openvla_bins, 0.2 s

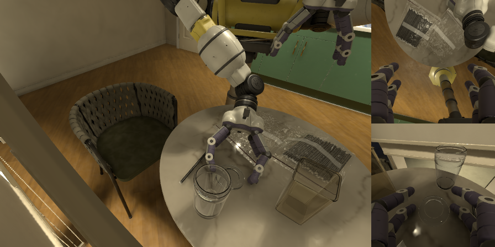R 160 164 631, -28 91 -31, -95 -22 21, 110, tips 29 -68 235, 29 68 235, -29 67 235, -29 -68 235. L 466 -275 716, -3 76 65, -95 -22 22, 202, tips 29 117 235, 29 -117 235, -29 -117 235, -29 117 235. Camera 573, 3 -76 -65

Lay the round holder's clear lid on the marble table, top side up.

128 128 128 128 128 128 140 128 128 128 128 128 128 128 129 128 128 128 128 128 128 128 128 128 128 255 128 128 128 128 128 128 128 128 128 128 128 128
